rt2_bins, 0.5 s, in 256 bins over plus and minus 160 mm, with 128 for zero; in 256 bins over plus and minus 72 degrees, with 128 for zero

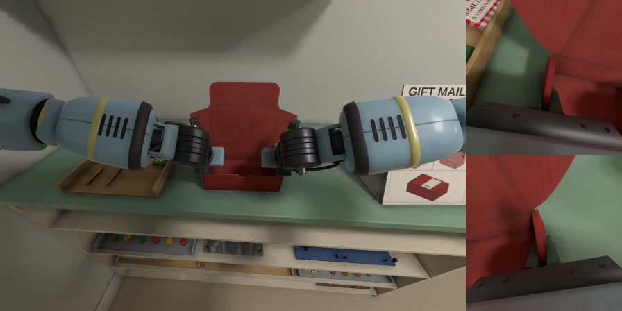R 600 -111 27, 63 1 -78, 1 -100 -1, 10. L 599 100 27, 64 1 -77, 1 -100 0, 9. Base. Camera 220 4 380, 76 4 -65, 5 -100 0

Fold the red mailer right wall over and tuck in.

0 127 129 137 128 130 128 187 128 126 133 127 131 128 186 128 128 128
